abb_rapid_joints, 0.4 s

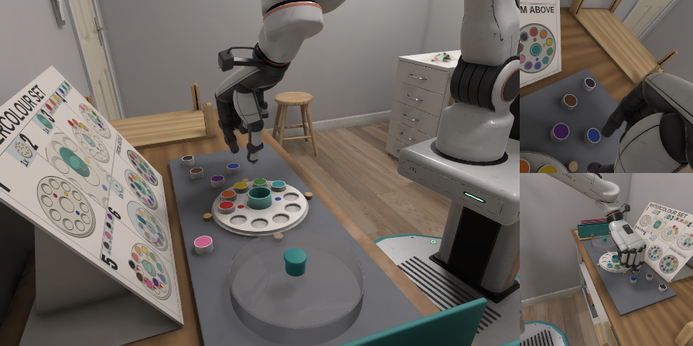R joints 3 17 101 -62 74 79, 618 -149 80, -1 1 -100, 13 -99 -1, 25, tips 21 34 176, 22 99 178, 9 62 104, -14 58 92, -31 56 84. Torso joints 379. Camera 895 443 367, -42 -78 -47, -87 49 -4
MoveAbsJ [2.5,16.7,100.8,-61.6,73.8,78.6], vmax, fine, tool0;
g_MoveTo 24.6;
Set_thumb [21.0,34.4,176.3];
Set_index [21.5,98.8,178.1];
Set_middle [8.9,61.8,104.1];
Set_ring [-14.4,57.8,92.0];
Set_little [-30.6,55.8,84.1];
Set_torso [379.5];

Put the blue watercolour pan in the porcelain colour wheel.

MoveAbsJ [6.6,18.6,102.0,-61.6,64.9,78.6], vmax, fine, tool0;
g_MoveTo 24.8;
Set_thumb [21.2,34.0,176.3];
Set_index [21.8,98.1,178.0];
Set_middle [8.8,62.0,105.3];
Set_ring [-14.4,57.4,93.5];
Set_little [-30.2,55.9,83.8];
